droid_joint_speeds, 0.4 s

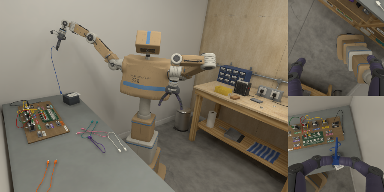R joints 9 137 -84 31 32 87 -96, 93 -809 522, 26 -29 -92, -75 -66 0, 9, tips 0 -13 129, 0 13 129. L joints 130 40 -104 123 -84 32 -99, 315 263 294, 0 0 -100, 0 -100 0, 126, tips 0 75 146, 0 -74 147. Torso joints 632. Base. Camera 1439 402 814, -89 -26 -38, -30 95 6

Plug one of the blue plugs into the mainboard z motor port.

[0.00, 0.01, 0.00, 0.01, 0.00, 0.00, 0.00, 1.00, 0.000, 0.000, 0.000, 0.000, 0.000, 0.000, 0.00, 0.00, 0.00, 0.00, 0.00, 0.00, 0.00, 0.00, 0.000, 0.000, 0.000, 0.000, 0.000, 0.000, 0.000, 0.000, 0.000, 0.000]
